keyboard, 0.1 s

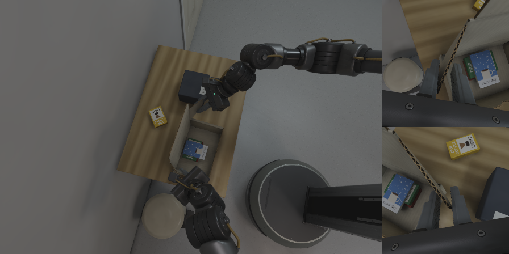R 11 817 321, -63 75 -20, -31 0 95, 18. L -58 802 69, -41 81 41, 71 0 71, 19. Base. Camera 953, -2 96 28, 100 2 0

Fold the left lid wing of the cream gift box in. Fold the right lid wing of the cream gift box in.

R> d2 r1 s4 e3 x3 L> d3 f1 w2 q3 x3
